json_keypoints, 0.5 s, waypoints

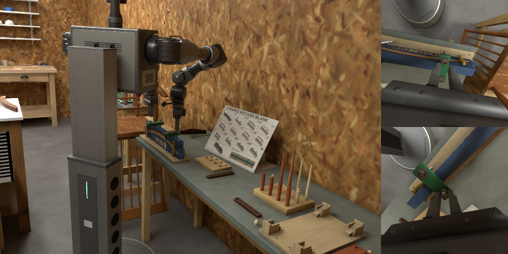R 407 -162 155, 0 0 -100, 94 35 0, 20. L 493 62 189, 0 0 -100, 64 77 0, 20. Base. Camera -1223 -903 667, 89 36 -27, 39 -92 5
{"right": {"points": [407.5, -161.5, 275.0, 388.8, -168.5, 155.0, 426.2, -154.5, 155.0]}, "left": {"points": [492.7, 62.8, 309.2, 505.8, 77.6, 189.1, 480.0, 47.0, 189.2]}, "base": [0.0, 0.0, 0.000]}

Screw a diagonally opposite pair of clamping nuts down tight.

{"right": {"points": [406.8, -161.2, 274.6, 394.2, -176.8, 154.6, 419.1, -145.7, 154.6]}, "left": {"points": [492.6, 63.4, 309.0, 505.7, 78.2, 189.0, 479.9, 47.5, 189.1]}}
